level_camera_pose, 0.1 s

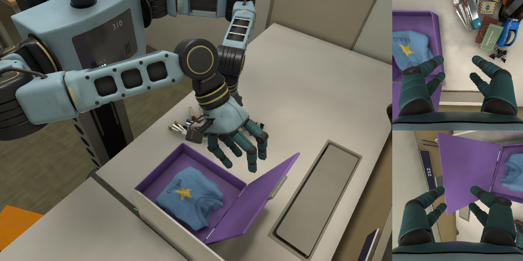R 95 466 316, 44 82 -37, -64 58 51, 45, tips 19 -31 131, 19 31 131, -19 30 131, -19 -30 131. L 78 634 567, -1 100 -1, 62 1 78, 49, tips 19 33 131, 19 -32 131, -19 -33 131, -19 33 131. Base. Camera 1563, 0 77 64, 100 0 0
R524616329544582463436558551045t500500500i500500500m500500500r500500500 L520659392499600499562501578049t500500500i500500500m500500500r500500500 B500500500

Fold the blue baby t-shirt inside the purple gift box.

L519659391499600499562501578052t500502500i500497500m500497500r500503500
